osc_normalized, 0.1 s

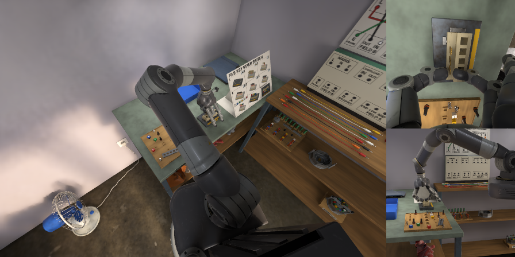R 615 -156 54, -8 -8 -99, -93 -35 10, 8, tips 0 -17 157, 30 107 170, 0 14 160, -30 110 169. Camera 21 134 830, 54 -18 -82, -31 -95 0

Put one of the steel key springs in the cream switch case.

[-0.027, 0.051, 0.032, 0.015, -0.004, 0.011, 0.77, 0.000, 0.000, 0.000, 0.000, 0.012, -0.005, 0.000, 0.000, 0.000, 0.000, 0.000, 0.000]
